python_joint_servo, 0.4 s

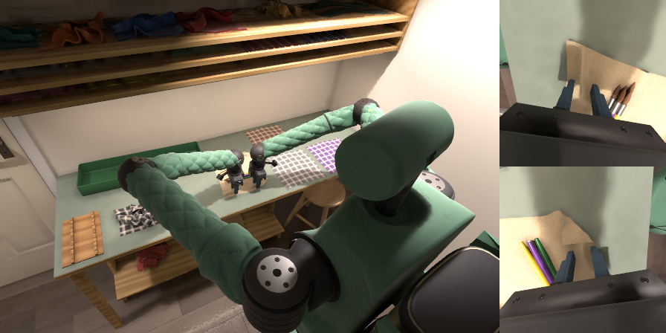R joints 86 39 -114 103 80 -64 -14, 725 -161 13, 0 0 -100, -99 15 0, 30. L joints 86 19 -114 92 84 -64 -22, 747 -42 13, 0 0 -100, 99 -14 0, 31. Torso joints 707. Base. Camera -77 426 1045, 61 -41 -68, -52 -85 4
right.servo_j([1.496, 0.685, -1.996, 1.802, 1.388, -1.123, -0.253])
right.gripper.move(0.030)
left.servo_j([1.501, 0.331, -1.995, 1.614, 1.471, -1.125, -0.391])
left.gripper.move(0.031)
torso.move(0.707)
base.move(0.000, 0.000, 0.000)

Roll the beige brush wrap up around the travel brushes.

right.servo_j([1.493, 0.682, -1.993, 1.788, 1.395, -1.122, -0.266])
right.gripper.move(0.022)
left.servo_j([1.500, 0.325, -1.994, 1.601, 1.468, -1.127, -0.395])
left.gripper.move(0.023)
